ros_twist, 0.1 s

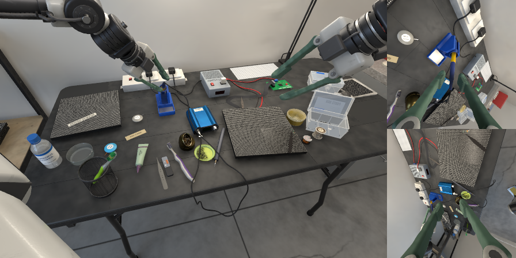R 701 74 290, 10 57 -81, -55 -65 -52, 44. L 700 478 167, 57 -7 -82, 82 -9 57, 34. Camera 225 43 554, 60 37 -71, 53 -85 0

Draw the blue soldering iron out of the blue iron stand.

right_twist: {linear: {x: 0.000, y: 0.000, z: 0.000}, angular: {x: 0.00, y: 0.00, z: 0.00}}
right_gripper: {position: 0.044}
left_twist: {linear: {x: 0.028, y: -0.003, z: -0.041}, angular: {x: 0.00, y: 0.00, z: 0.00}}
left_gripper: {position: 0.034}
